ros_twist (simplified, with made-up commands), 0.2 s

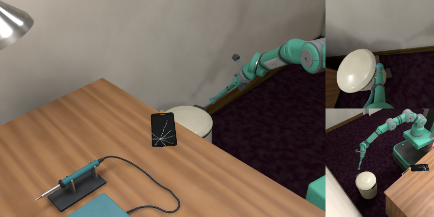R 911 -7 401, 54 38 -75, 40 -90 -18, 40. Camera -302 890 1435, 72 -38 -58, -50 -86 -6

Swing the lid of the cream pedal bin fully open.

twist: {linear: {x: 0.085, y: -0.041, z: -0.077}, angular: {x: 0.05, y: -0.17, z: 0.00}}
gripper: {position: 0.040}
